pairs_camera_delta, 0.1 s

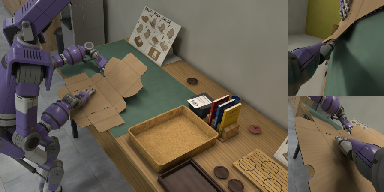R -351 57 1777, 6 58 81, 29 -79 55, 32, tips 55 104 75, 27 145 95, 5 156 98, -18 150 90. L -213 -145 1969, 66 63 42, -29 -30 91, 27, tips 56 -104 74, 26 -139 102, 5 -153 103, -18 -144 98. Base. Camera 1894, 4 -80 -60

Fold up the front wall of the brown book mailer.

R: position x=-1 y=+5 z=+2 rotation rx=-1.7 ry=-0.6 rz=+0.3 grip=-15 index index_x=-1 index_y=-2 index_z=+3 middle middle_x=+1 middle_y=-7 middle_z=+8 ring ring_x=+0 ring_y=-5 ring_z=+8 | L: position x=+1 y=-13 z=-12 rotation rx=+6.9 ry=+7.0 rz=-2.9 grip=+1 thumb thumb_x=+0 thumb_y=+0 thumb_z=+1 index index_x=+1 index_y=-5 index_z=-6 middle middle_x=-1 middle_y=+1 middle_z=-2 ring ring_x=+1 ring_y=-1 ring_z=-2
